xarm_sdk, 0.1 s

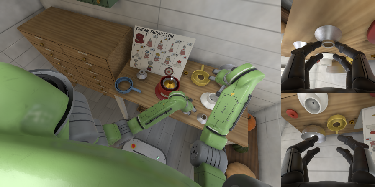R 599 -226 232, 63 -10 -77, 15 99 0, 47, tips 18 -31 146, 18 31 146, -18 31 147, -18 -31 147. L 483 -154 41, 42 -45 -79, 72 69 0, 31, tips 18 23 147, 18 -24 147, -18 -21 146, -18 21 146. Base. Camera 93 25 734, 44 19 -88, 40 -92 0
right.set_servo_cartesian([598.7, -225.6, 232.1, 179.9, 39.8, 171.2])
right.set_gripper_position(314)
right.move_thumb(18.4, -31.2, 146.3)
right.move_index(18.4, 31.3, 146.5)
right.move_middle(-18.4, 31.2, 146.6)
right.move_ring(-18.4, -31.2, 146.6)
left.set_servo_cartesian([482.6, -153.7, 41.0, -179.9, 37.9, 133.6])
left.set_gripper_position(210)
left.move_thumb(18.4, 23.2, 146.8)
left.move_index(18.4, -23.9, 146.8)
left.move_middle(-18.4, -21.1, 146.2)
left.move_ring(-18.4, 21.1, 146.2)
base.move(0.0, 0.0, 0.0)

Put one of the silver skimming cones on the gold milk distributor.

right.set_servo_cartesian([598.8, -225.6, 232.0, 179.9, 39.8, 171.2])
right.set_gripper_position(315)
right.move_thumb(18.4, -31.2, 146.2)
right.move_index(18.4, 30.9, 146.4)
right.move_middle(-18.4, 30.6, 145.9)
right.move_ring(-18.4, -31.0, 146.4)
left.set_servo_cartesian([482.8, -153.8, 40.6, -179.9, 37.9, 133.6])
left.set_gripper_position(93)
left.move_thumb(18.4, 10.5, 141.8)
left.move_index(18.4, -4.7, 139.8)
left.move_middle(-18.4, -5.2, 140.1)
left.move_ring(-18.4, 5.3, 140.1)
base.move(0.0, 0.2, 0.0)
